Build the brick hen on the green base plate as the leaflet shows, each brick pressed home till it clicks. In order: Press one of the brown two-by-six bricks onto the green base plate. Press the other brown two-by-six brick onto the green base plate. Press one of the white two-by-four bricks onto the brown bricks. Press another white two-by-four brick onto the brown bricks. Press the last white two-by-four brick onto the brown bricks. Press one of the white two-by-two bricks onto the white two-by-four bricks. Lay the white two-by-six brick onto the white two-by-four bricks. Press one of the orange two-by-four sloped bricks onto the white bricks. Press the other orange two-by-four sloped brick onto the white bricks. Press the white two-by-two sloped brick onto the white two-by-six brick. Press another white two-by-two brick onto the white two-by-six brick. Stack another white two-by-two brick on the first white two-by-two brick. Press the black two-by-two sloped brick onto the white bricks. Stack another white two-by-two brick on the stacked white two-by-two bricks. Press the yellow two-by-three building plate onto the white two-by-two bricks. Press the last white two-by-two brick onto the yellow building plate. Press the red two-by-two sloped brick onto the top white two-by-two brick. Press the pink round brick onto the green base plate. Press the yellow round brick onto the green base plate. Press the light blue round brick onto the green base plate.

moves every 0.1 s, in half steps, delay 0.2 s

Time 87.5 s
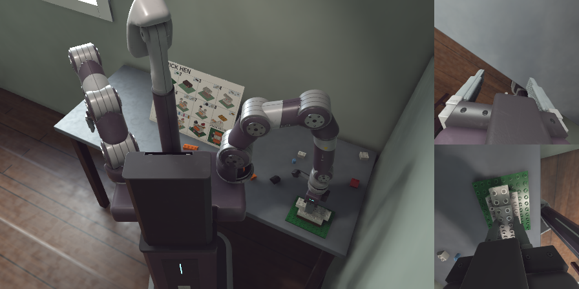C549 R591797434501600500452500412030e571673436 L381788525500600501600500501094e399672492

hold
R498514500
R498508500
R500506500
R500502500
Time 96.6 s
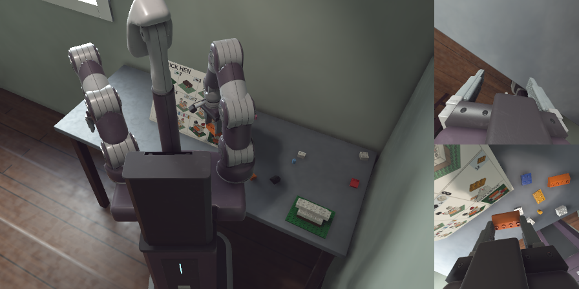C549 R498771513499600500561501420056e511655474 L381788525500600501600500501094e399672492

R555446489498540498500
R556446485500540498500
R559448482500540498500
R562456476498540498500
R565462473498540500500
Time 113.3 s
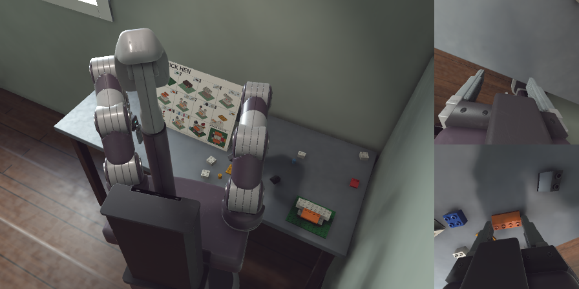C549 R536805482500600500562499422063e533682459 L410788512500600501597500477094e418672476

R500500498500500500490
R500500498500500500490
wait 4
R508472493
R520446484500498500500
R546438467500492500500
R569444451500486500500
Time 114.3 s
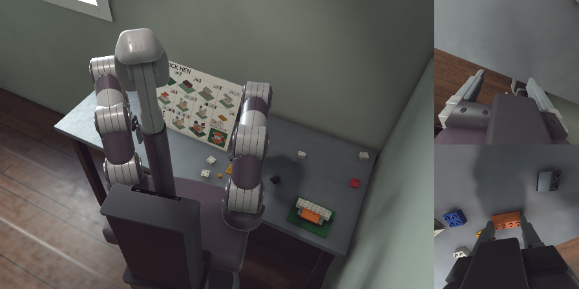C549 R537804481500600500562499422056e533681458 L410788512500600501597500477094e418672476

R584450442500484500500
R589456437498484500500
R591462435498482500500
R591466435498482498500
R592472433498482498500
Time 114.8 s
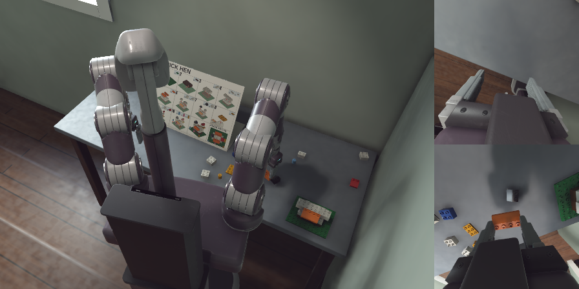C549 R554790470499600501570501429056e544668444 L410788512500600501597500477094e418672476

R592480433496484497500
R594488432496484497500
R596494434498482498500
R594496434498482498500
R589500437498484498500
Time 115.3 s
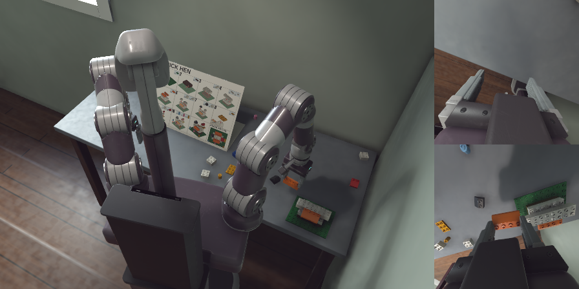C549 R577784454499600500581501441056e556664431 L410788512500600501597500477094e418672476

R570510447498488498500
R549520461498492498500
R527514479
R510504492
hold
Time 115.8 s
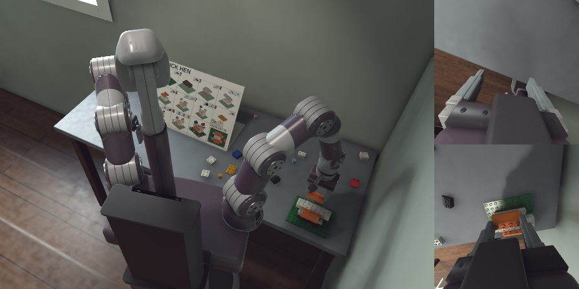C549 R597786440499600500587501451056e568667423 L410788512500600501597500477094e418672476

hold
hold
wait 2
R498498500
hold
hold
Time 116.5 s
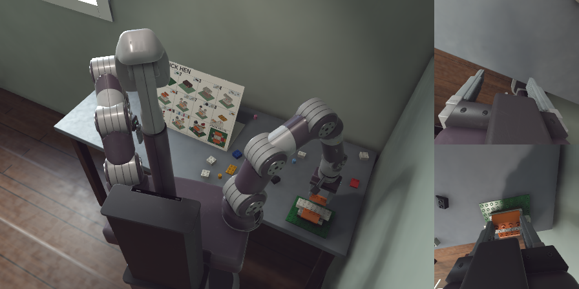C549 R598786439500600500588500452056e569668423 L410788512500600501597500477094e418672476

hold
R496504499
R492512500
R492520498
R496524497
R501520496
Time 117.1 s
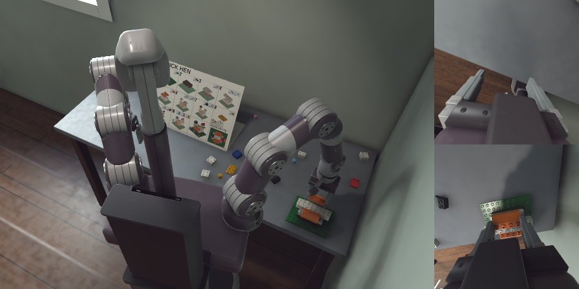C549 R597788440500600500588500452056e569669423 L410788512500600501597500477094e418672476

R501516496
R498510498
R496506497
R498502498
R501500496
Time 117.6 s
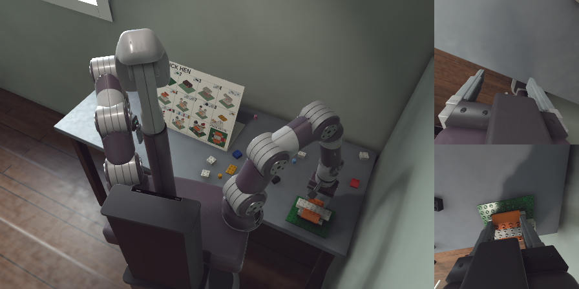C549 R597793439500600500588500452056e572672424 L410788512500600501597500477094e418672476

R503500496
R503500496
R500500498
R498500500
R496500501
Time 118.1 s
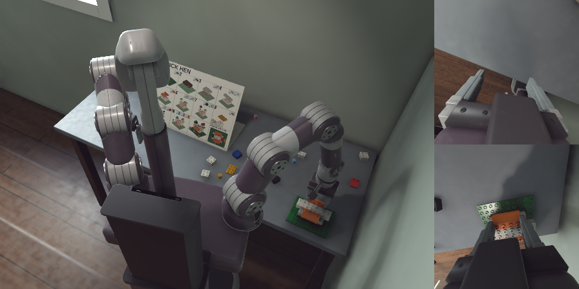C549 R598793439500600500588500452056e572673424 L410788512500600501597500477094e418672476

hold
R498506500
R500510498
R500512498
R500516498
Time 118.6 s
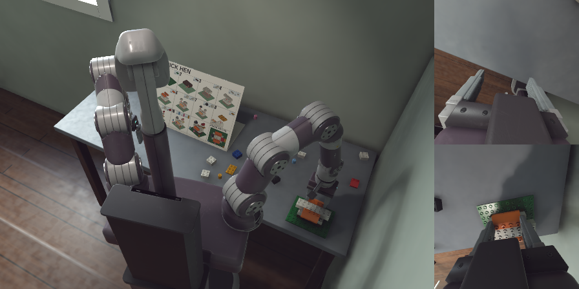C549 R597794439500600500588500452056e572673425 L410788512500600501597500477094e418672476

hold
hold
R500508498
R500504498
R500502498
R500500498
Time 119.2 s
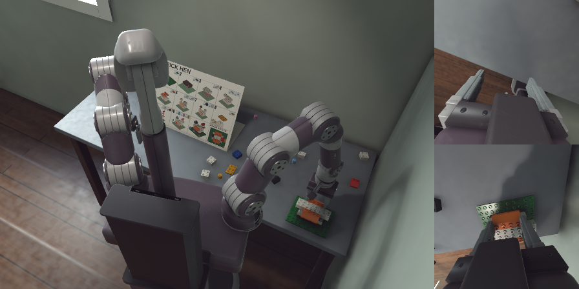C549 R597794439500600500588500452056e573673425 L410788512500600501597500477094e418672476

hold
hold
R500500498500500500513
hold
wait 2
R498498498
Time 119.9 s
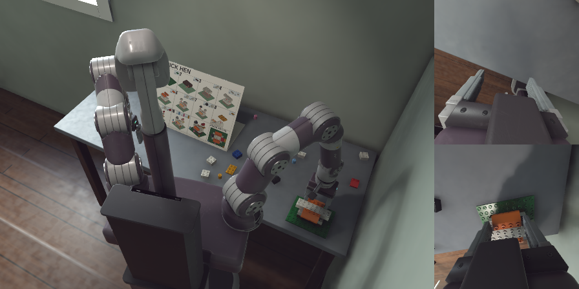C549 R598794439500600500588500452069e572673425 L410788512500600501597500477094e418672476

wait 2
R498486520
R499474545
R499478575500498500500
R498490600500496500484
R497498610502496500500
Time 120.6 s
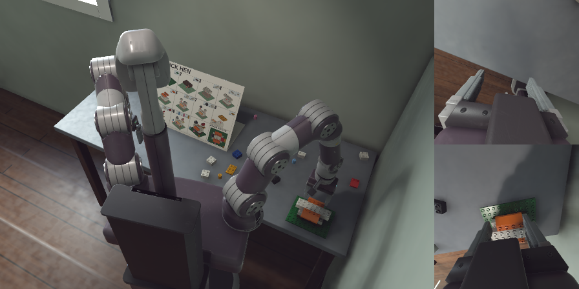C549 R597792443500600500588500452069e571672427 L410788512500600501597500477094e418672476

R499500614502496500500
R499504612502496500500
R499506614
R499510614502496500500
R499512614
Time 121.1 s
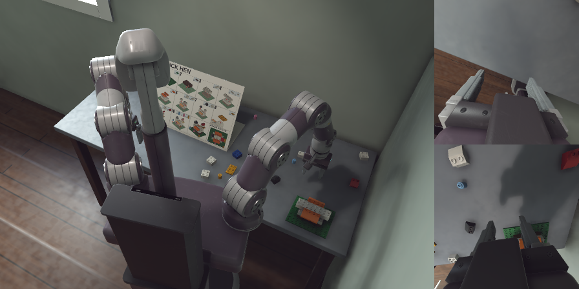C549 R597791471500600499589499455053e568678442 L410788512500600501597500477094e418672476

R499514610502496498500
R499516604504496499500
R499522584
R499528561
R499520533
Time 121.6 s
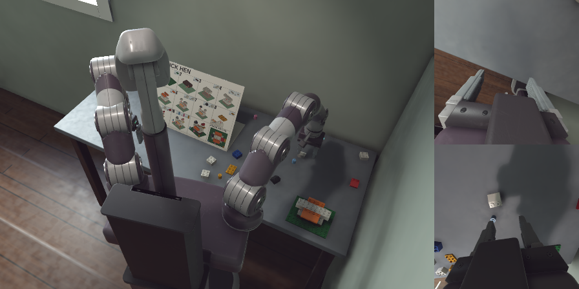C549 R596795500500600499591499458053e566692457 L410788512500600501597500477094e418672476

hold
hold
hold
R498516500500498500500
R496532501
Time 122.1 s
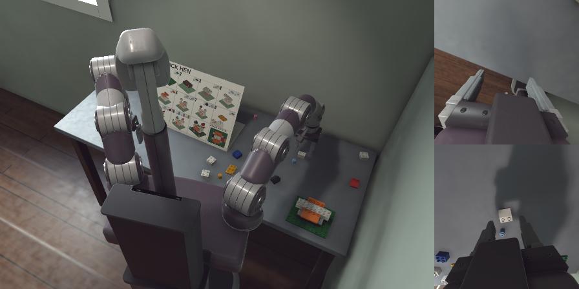C549 R596799509500600500591500458053e566700461 L410788512500600501597500477094e418672476

R496538501500498500500
R500530500
R498522498
R498516498
R500508500
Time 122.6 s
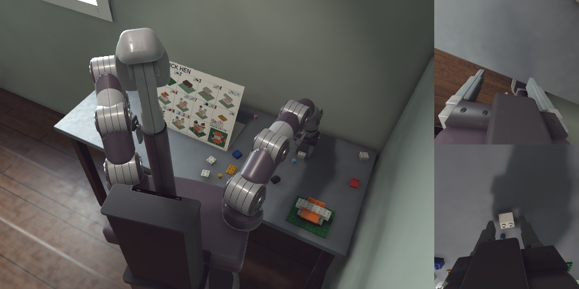C549 R595806509500600500591500459053e566706462 L410788512500600501597500477094e418672476

R500504498
hold
hold
hold
R498498498500500500460
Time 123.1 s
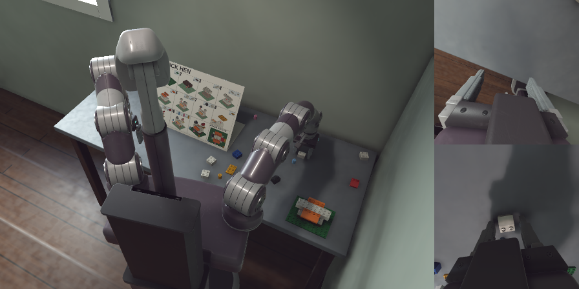C549 R595809509500600500591500459053e566708463 L410788512500600501597500477094e418672476

R500498500500500500460
R500498500500500500464
hold
hold
R498498498
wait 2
R500472490
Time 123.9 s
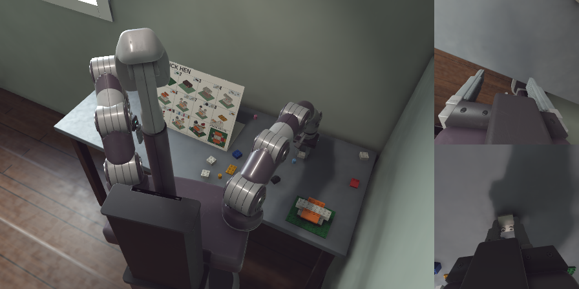C549 R595808509500600500591500459030e566708463 L410788512500600501597500477094e418672476

R501448478500496500500
R500444459500484500500
R500458443500470500500
R502470433500462500500
R502474431498462502500
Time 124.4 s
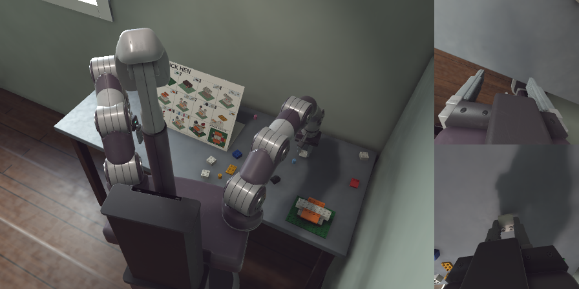C549 R595800503500600501594500466030e566699460 L410788512500600501597500477094e418672476

R503476429498460502500
R500478431498460500500
R500480431498462500500
R501480429498462500500
R503480429500460500500
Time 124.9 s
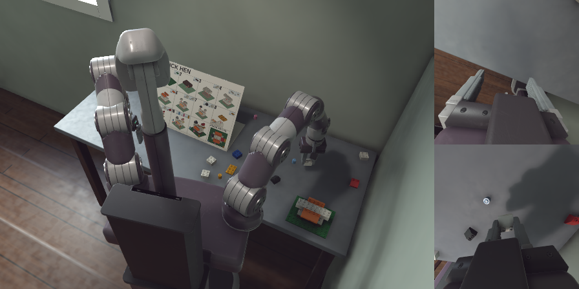C549 R596794486500600501600500501030e567686450 L410788512500600501597500477094e418672476

R503482429500460500500
R501484429498462502500
R501484429498462500500
R503484429498460500500
R501484429498460500500
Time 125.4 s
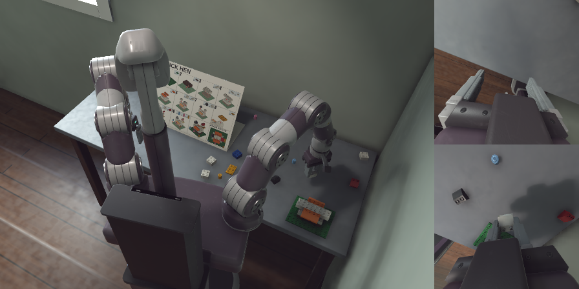C549 R597790468500600501594500535030e567677440 L410788512500600501597500477094e418672476

R501486429498462500500
R501488429500462500500
R503488429500460500500
R503488429498462500500
R501490429498462500500
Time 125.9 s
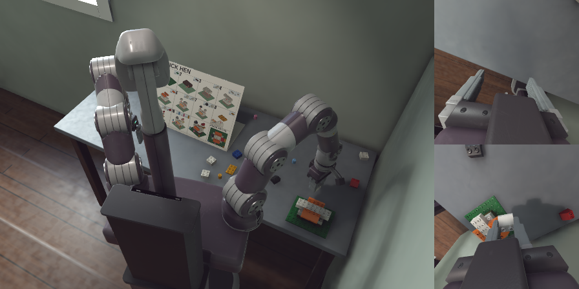C549 R597787450500600501575499566030e567670429 L410788512500600501597500477094e418672476

R501494429498462500500
R501502437498468500500
R503510447498478500500
R501510467498488500500
R501504488500496500500
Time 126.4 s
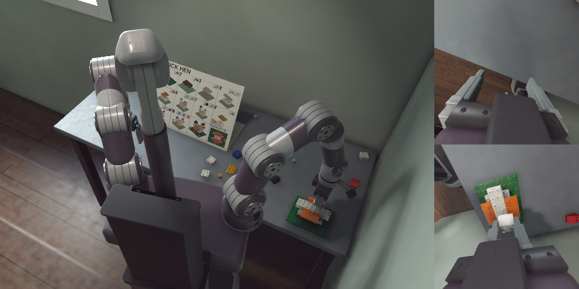C549 R598786433500600501551499586030e568667419 L410788512500600501597500477094e418672476

hold
hold
R500506500
R502514502500498500500
R502518500
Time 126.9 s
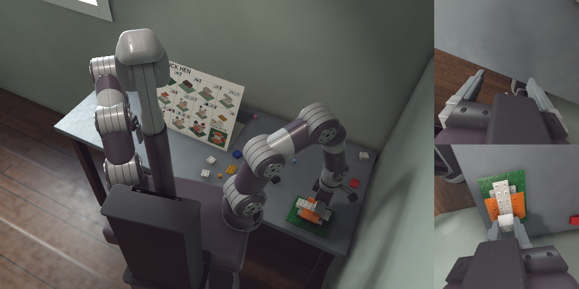C549 R598787430500600500548500588030e569667417 L410788512500600501597500477094e418672476

R500514498
R500510498
R500508498
R500504500
R498500502
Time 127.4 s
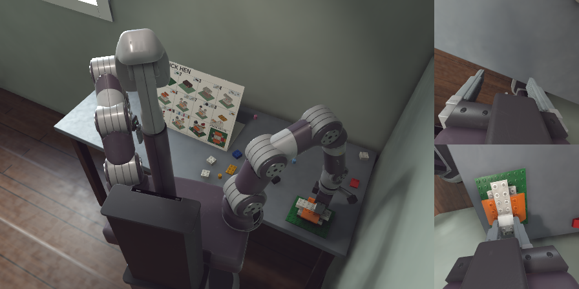C549 R598791430500600500547500588030e571670418 L410788512500600501597500477094e418672476

hold
R494500499
R495502495
hold
R503500496
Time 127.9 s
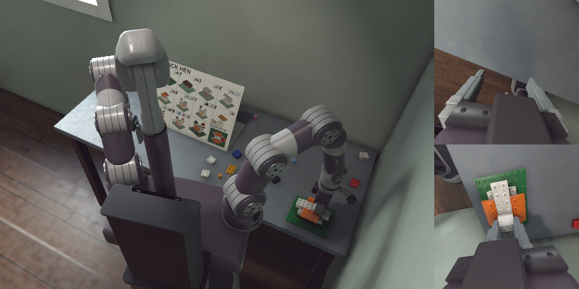C549 R598791431500600500547500588030e572670418 L410788512500600501597500477094e418672476

R505500497
R502506498
R498510500
R498514500
R498516500
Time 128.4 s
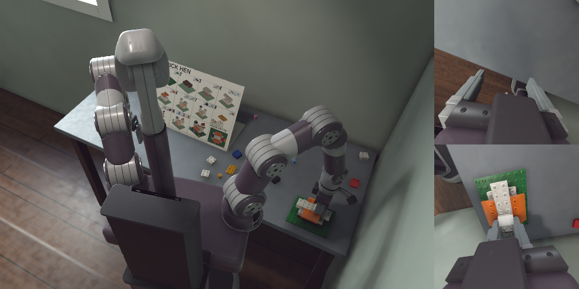C549 R598792430500600500547500588030e572671418 L410788512500600501597500477094e418672476

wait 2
R498506500
R498504500
R498502500
R498500500
hold
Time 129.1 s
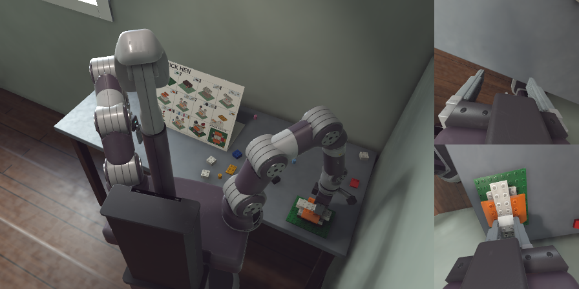C549 R598792430500600500547500588030e572671419 L410788512500600501597500477094e418672476

hold
R498500500500500500513
hold
hold
hold
hold
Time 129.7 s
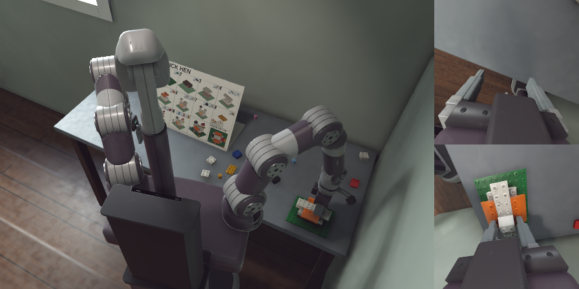C549 R598793431500600500547500588043e572671419 L410788512500600501597500477094e418672476

hold
R491476504
R477458512
R453460531
R429478548500502500510
R416490558
R412496559502502502500
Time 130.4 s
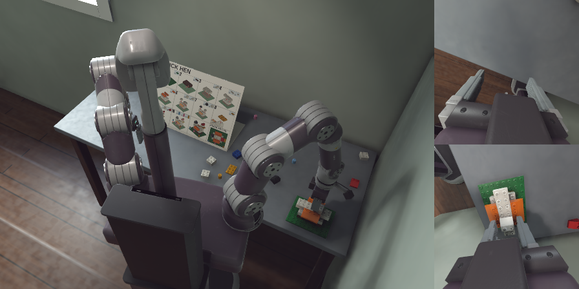C549 R593787434501600500547500588043e566666420 L410788512500600501597500477094e418672476

R412498559502502502500
R408500558
R407500554502502502500
R406500550
R405500545502502502500
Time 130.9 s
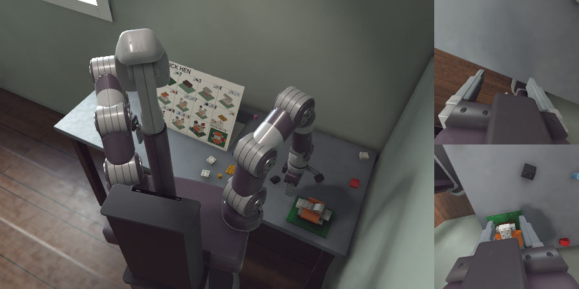C549 R571785449501600499549500587053e553663430 L410788512500600501597500477094e418672476

R401500543
R400500538502502502500
R399502532
R395510521
R398520509502502502500
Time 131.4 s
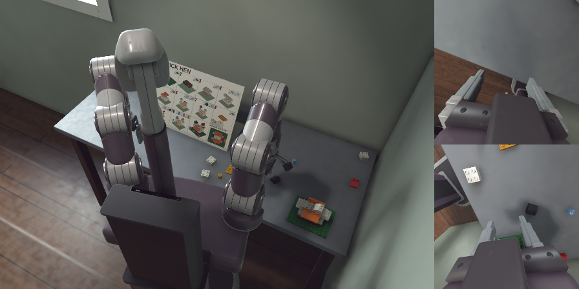C549 R546786461501600499550500586053e538663438 L410788512500600501597500477094e418672476

R406534489
R423544469501502504500
R444550466
R465546474
R482530486
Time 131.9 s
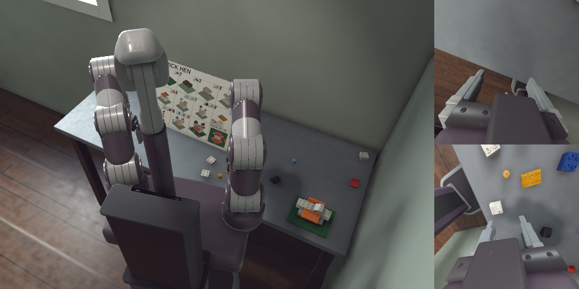C549 R522792461501600499552500586053e522667444 L410788512500600501597500477094e418672476

hold
R498500498
hold
R500502498
R500516500
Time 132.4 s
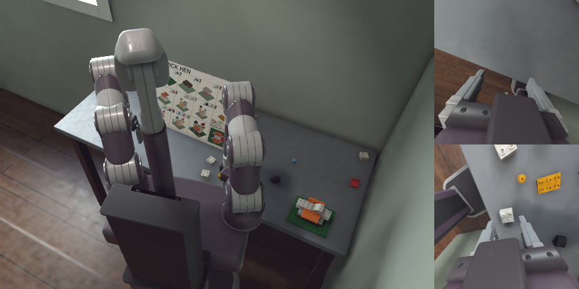C549 R517799458500600500552500585053e519672447 L410788512500600501597500477094e418672476

R502530502
R502534502
R500530500
R500522498
R501516496
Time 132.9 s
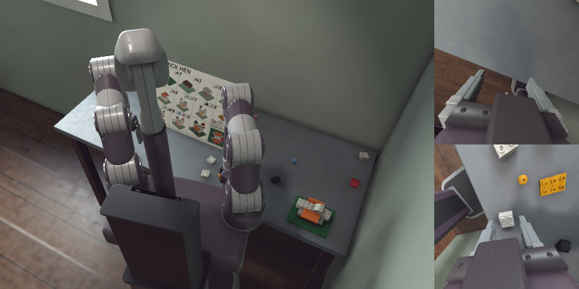C549 R517803458500600500552500585053e518677451 L410788512500600501597500477094e418672476

R500508498
R500504498
hold
R502500498
R502500498500500500460
